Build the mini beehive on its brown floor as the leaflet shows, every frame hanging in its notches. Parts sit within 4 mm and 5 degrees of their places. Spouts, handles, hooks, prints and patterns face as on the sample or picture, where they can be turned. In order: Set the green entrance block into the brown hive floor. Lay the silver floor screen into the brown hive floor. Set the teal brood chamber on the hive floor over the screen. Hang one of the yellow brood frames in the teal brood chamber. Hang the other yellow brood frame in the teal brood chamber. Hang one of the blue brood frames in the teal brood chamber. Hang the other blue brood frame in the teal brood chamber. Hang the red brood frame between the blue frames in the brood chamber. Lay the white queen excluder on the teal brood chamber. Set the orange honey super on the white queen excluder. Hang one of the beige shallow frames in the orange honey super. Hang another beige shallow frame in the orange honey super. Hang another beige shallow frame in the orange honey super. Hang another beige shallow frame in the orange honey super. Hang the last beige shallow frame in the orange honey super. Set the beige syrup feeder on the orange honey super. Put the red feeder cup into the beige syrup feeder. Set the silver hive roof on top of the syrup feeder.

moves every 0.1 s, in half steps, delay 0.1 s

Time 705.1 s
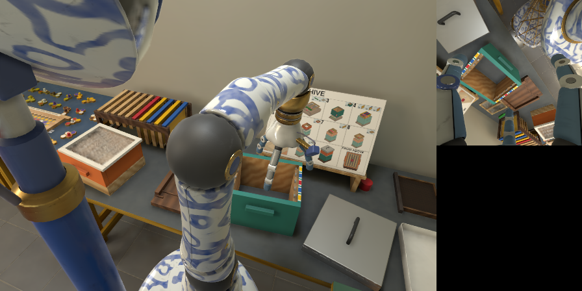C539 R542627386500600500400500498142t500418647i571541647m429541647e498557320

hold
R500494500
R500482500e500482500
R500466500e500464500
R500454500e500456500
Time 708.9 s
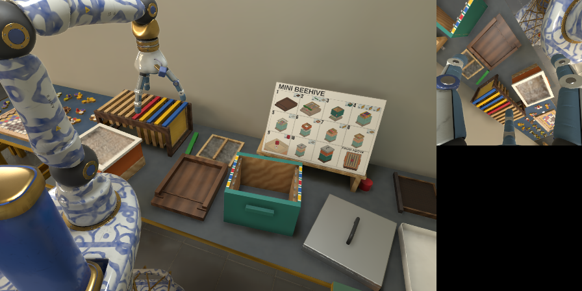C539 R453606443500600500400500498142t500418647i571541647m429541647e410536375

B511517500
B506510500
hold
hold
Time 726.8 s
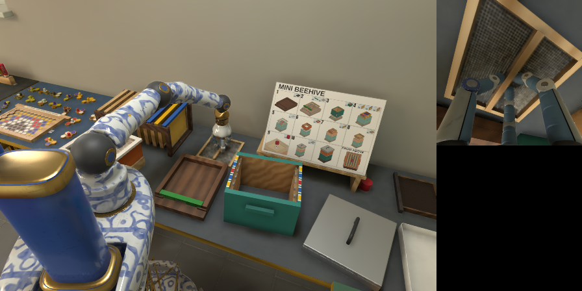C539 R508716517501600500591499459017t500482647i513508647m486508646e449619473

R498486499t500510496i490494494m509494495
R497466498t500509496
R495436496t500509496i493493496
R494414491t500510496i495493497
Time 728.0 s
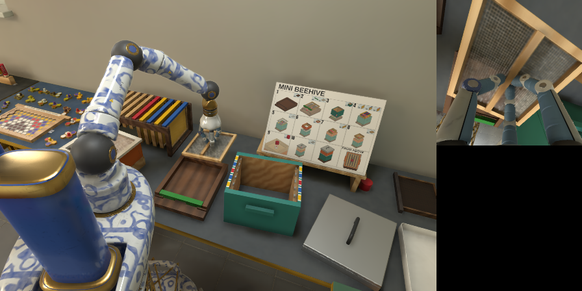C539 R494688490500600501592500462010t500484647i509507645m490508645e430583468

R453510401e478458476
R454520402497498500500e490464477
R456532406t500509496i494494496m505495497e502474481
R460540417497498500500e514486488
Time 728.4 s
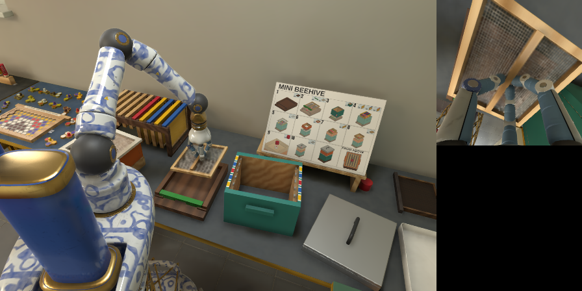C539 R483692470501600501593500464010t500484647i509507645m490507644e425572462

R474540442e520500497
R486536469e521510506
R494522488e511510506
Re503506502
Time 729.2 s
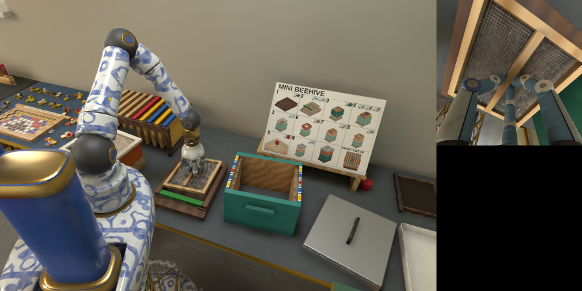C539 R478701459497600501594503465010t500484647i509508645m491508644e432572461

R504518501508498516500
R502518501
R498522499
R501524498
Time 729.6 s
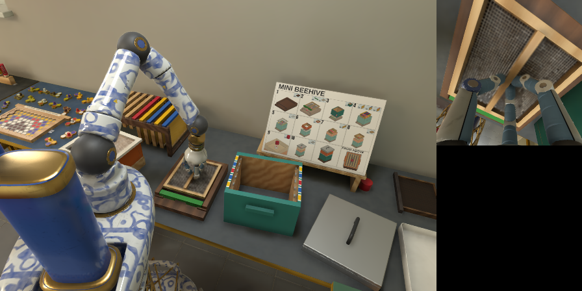C539 R478704459490599504593510466010t500484647i509508645m491508644e438574461

R500522500
R500520500t500507497i496495498m503496498
R500512500t500502499i499498499m501499499
R500506500t500499500i501500500m499500500
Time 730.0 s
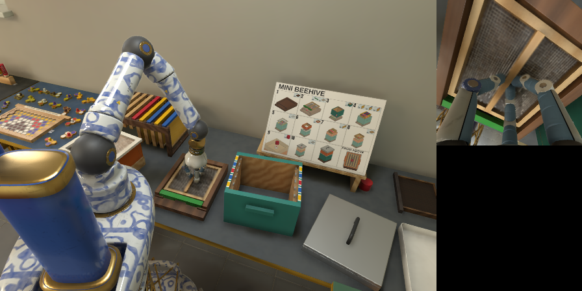C539 R478709459490599504593511466010t500484647i508508645m491508644e441578463

R500504500t500499500i502501500m499501500
Rt500498500i502501500m498501500
Rt500498499i503501500m497501500
Rt500495500i506503501m494502501
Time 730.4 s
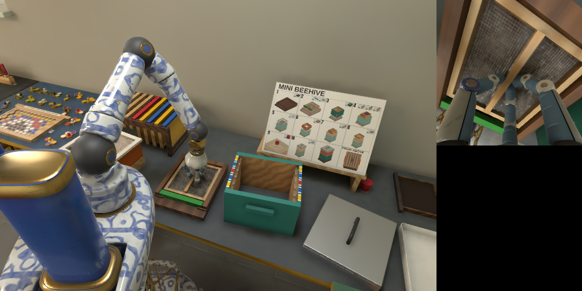C539 R478710459490599504593510466013t500482647i510509644m490509644e441578463

Rt500496500i507502502m494502502
R500498500t500498500i506502502m495502502
R500484500i505501502m496501502
R501468498t500499499i505501501m495501501
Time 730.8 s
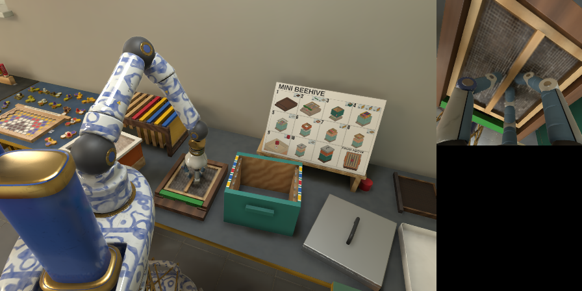C539 R478709459490599504593510466024t500478647i516511646m484510646e441578463

R506446499500504500500t500494500i508503501m492504501
R514430501500510500500t500488500i511506500m488506500e469460481
R527426501498522499500t500484500i514508500m485508500
R536430500498532499500t500487500i512507500m488507500
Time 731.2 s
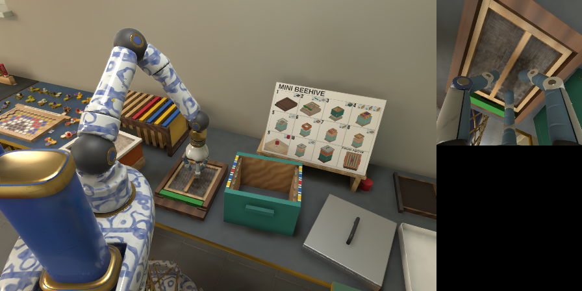C539 R480697459491599505591510461042t500470647i525514647m475514647e437571460

R543434500498538499500
R547438501497538498500m497502500
R552442502497538498500
R554444501498538499500
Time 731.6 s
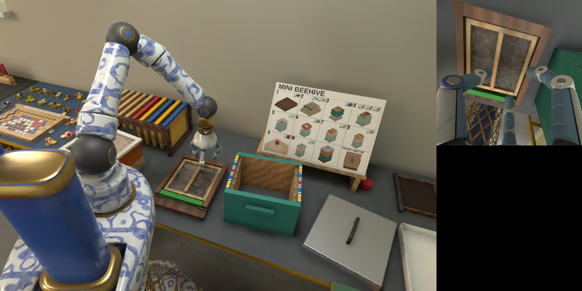C539 R490683459494600506578508437063t500460647i534520647m466520647e433566456

R557446498498538499500
R558450499497538498500
R563456500497538498500e514518511
R567460498497538498500
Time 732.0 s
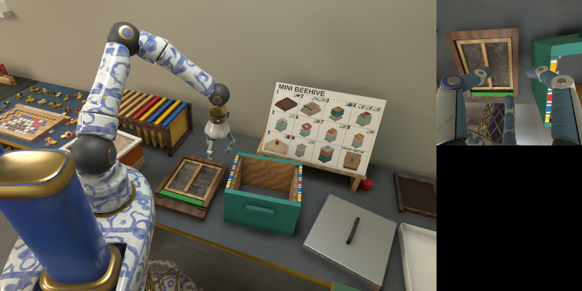C539 R502672459497600506557506418064t500460647i535520647m466520647e435566456

R570466498498538499500
R574474496498538499500
R575484494496538499500
R578490494497536498500
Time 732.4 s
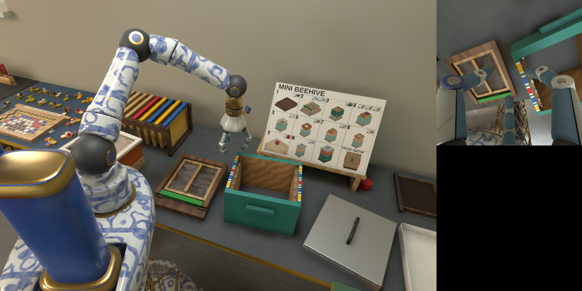C539 R518665458499600504531504405064t500460647i535520647m466520647e441571458

R578496494498536499500
R578500494498538499500
R578506494498538499500e561550499
R576510493498538499500
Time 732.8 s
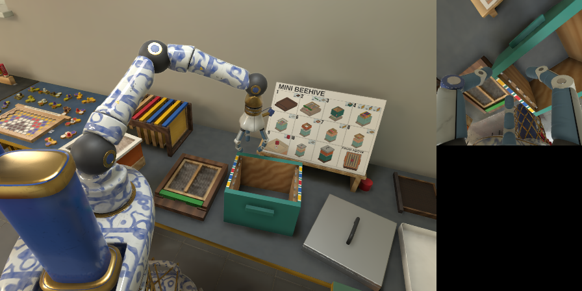C539 R534664457500600502503502400064t500460647i535520647m466520647e454579458

R573520493498538499500
R568528494498536499500
R549534495498524499500
R531536496500512497500
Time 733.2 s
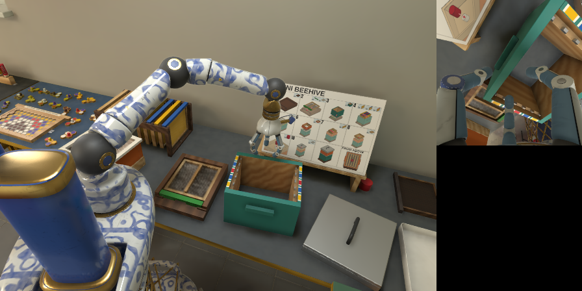C539 R550670455500600500475499403064t500460647i535520647m466520647e470593455

R513526500501504498500
R503510500
hold
hold
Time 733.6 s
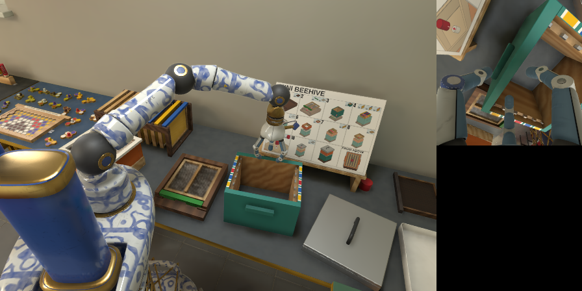C539 R552673455500600500474500404064t500460647i535520647m466520647e472595454

R502506501
R502512501
R500524500
R500534500501500498500
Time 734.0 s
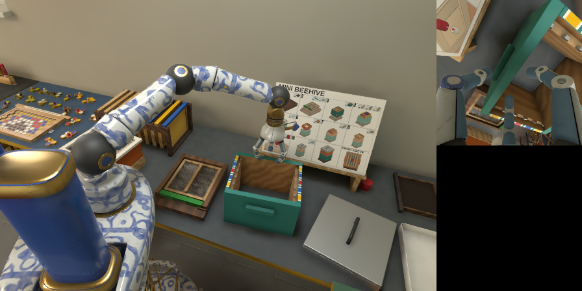C539 R552675455500600500474500404064t500460647i535520647m466520647e472596454

R500546500
R500554500
R500558500e505534506
R500556500t500503500i497498500m502499500e505536506
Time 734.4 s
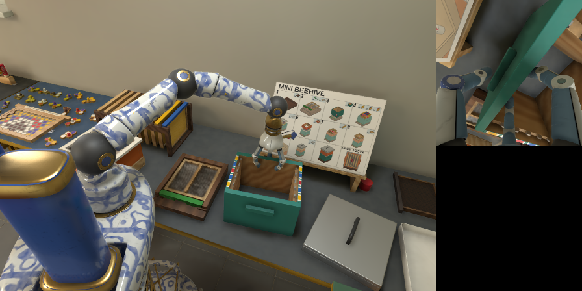C539 R552687455501600500474500404064t500460647i535520647m466520647e474602456

R500546500497500500500t500508500i492496500m507496500
R500534500493500502500t500512500i489494500m510494500
R500526500490500503500t500503500i498499500m502499500
R500522500489500501500t500508498i490494497m510494497
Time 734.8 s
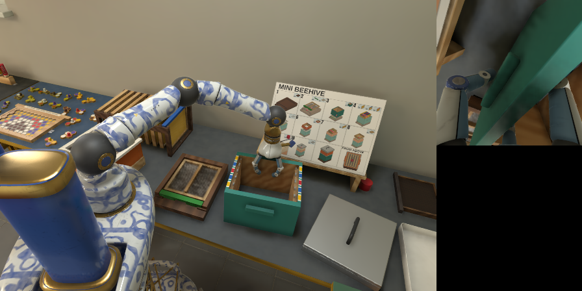C539 R553695455499600497474497404047t500468647i527516647m472516647e475607456

R500518500492500501500t500518493i477487489m523487490
R500514500492500501500t500528488i466480480m533481481
R500510500t500524489i471482481m529483482
Rt500515494i484487490m516487490
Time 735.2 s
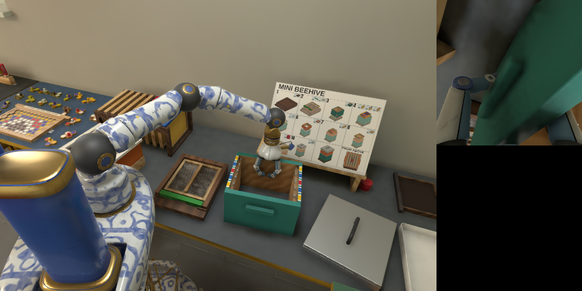C539 R553699454498599490474490404014t500480642i507510640m492511640e476613456

Rt500508498i497492498m502493499
Rt500507499i499493500m500493500
Rt500516494i489487492m510488493
R500502503t500521490i483484486m516484487
Rt500524488i481483484m519483485
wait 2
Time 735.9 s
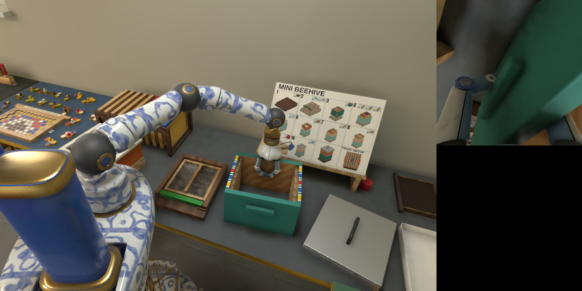C539 R553698454498599490474490404013t500480644i506511640m494511640e476613456

R500498503496500502500
R499492504490500503500
R501482506489500504500
R499466504489500504500
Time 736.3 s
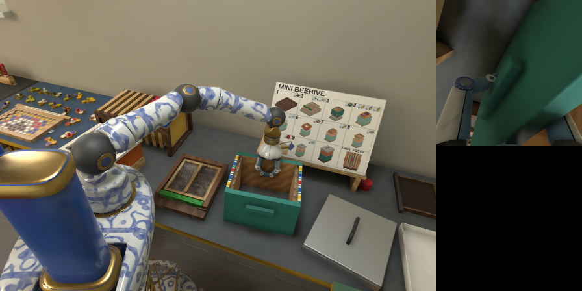C539 R553698455497599487474487404013t500479644i506510641m494510641e476613456

R497430500490494503500
R488400499492486501500
R474380498492476501500e464442520
R458390496490468503500e447442527
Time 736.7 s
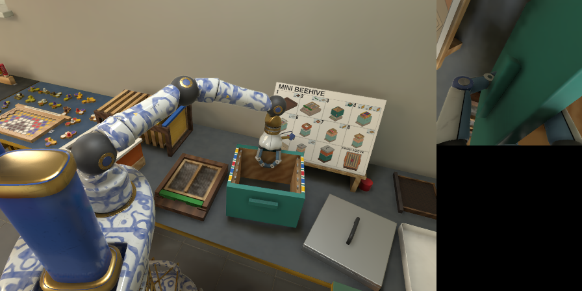C539 R551685455498599487480487403012t500476645i505507640m494507640e474607456

R435418496489462501500e426440534
R417446497489462501500e412440533
R403466499489462501500e404446530
R400478502489462501500e403454524
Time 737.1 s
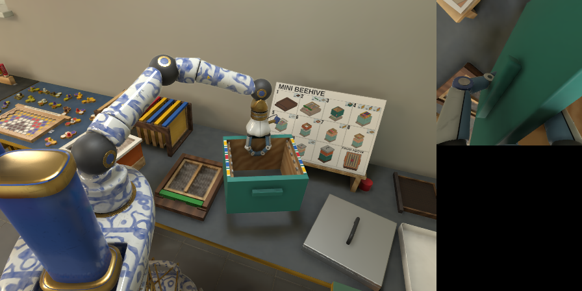C539 R537671455502599487507487401012t500476645i505507640m494507640e458592463

R401484505490460500500e403458519
R400484509490460500500e403460511
R402482513488462499500e402462503
R402480516488462499500
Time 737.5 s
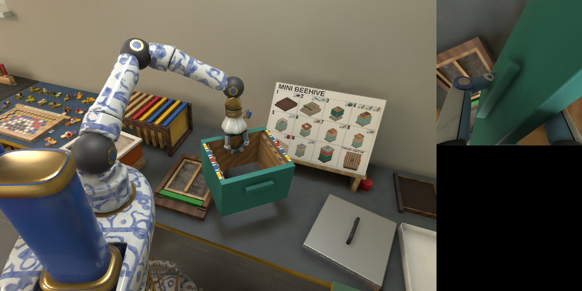C539 R516670456506599488535487407012t500476645i505507640m494507640e438580465

R404480517490462497500
R404482517490462497500
R403484519490462497500
R404486520491462496500
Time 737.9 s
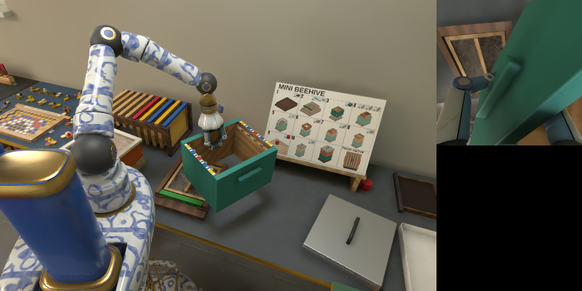C539 R495668460509599490559487421012t500476645i505507640m494507640e420569461

R404490520492462494500e409484471
R404494517492462494500
R403500514494462495500
R405506513494462495500
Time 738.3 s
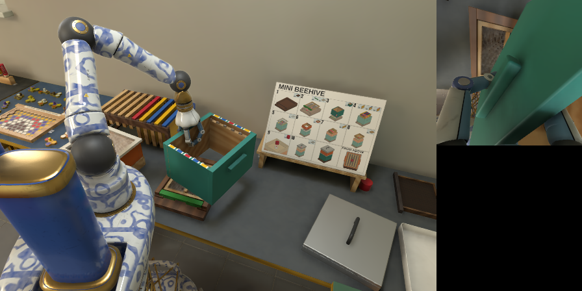C539 R472668465512599493582486444012t500476645i505507640m494507640e400560450

R407514512492464494500
R416522511493466492500
R440530507495478494500
R468528503
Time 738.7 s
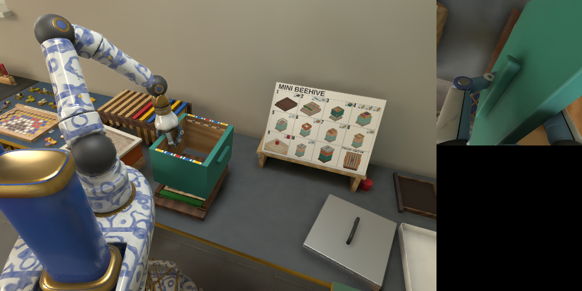C539 R455674468513599495592486465012t500476645i505507640m495507640e392558444

R487516500
R497500500496500492500
R501492498
hold
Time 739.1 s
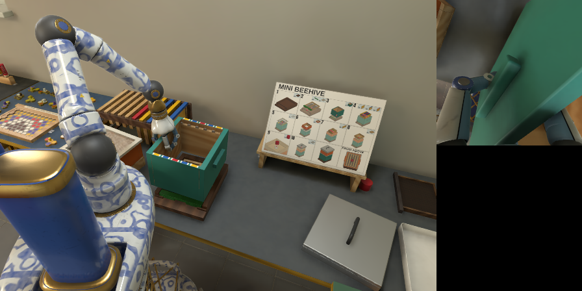C539 R453677468512599495593487465012t500476645i505507640m494507640e392559445

hold
R504494495495500486500
R506498492495500481500
R505504494
